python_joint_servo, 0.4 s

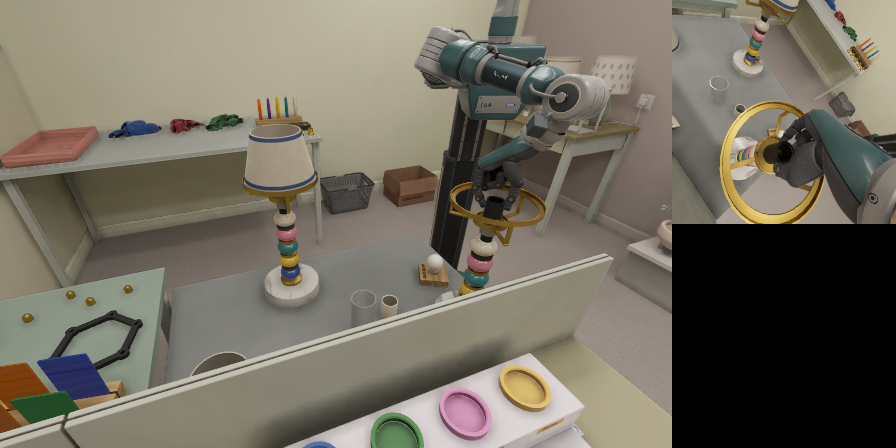R joints 103 15 -114 54 105 -108 165, 628 -135 345, 11 12 -99, -65 -75 -16, 17, tips 11 25 124, 17 68 125, 7 45 63, -10 43 56, -22 42 51. Torso joints 752. Base. Camera 1248 -399 659, -85 -8 -52, -9 100 -1
arm.servo_j([1.798, 0.254, -1.996, 0.942, 1.837, -1.883, 2.887])
arm.gripper.move(0.017)
arm.move_thumb(0.011, 0.025, 0.124)
arm.move_index(0.017, 0.068, 0.125)
arm.move_middle(0.007, 0.045, 0.063)
arm.move_ring(-0.010, 0.043, 0.056)
arm.move_little(-0.022, 0.042, 0.051)
torso.move(0.752)
base.move(0.000, 0.000, 0.000)

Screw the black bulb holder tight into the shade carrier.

arm.servo_j([1.791, 0.255, -1.983, 0.924, 1.858, -1.891, 2.922])
arm.gripper.move(0.002)
arm.move_thumb(0.025, 0.064, 0.107)
arm.move_index(0.022, 0.031, 0.108)
arm.move_ring(-0.010, 0.042, 0.057)
arm.move_little(-0.021, 0.042, 0.051)
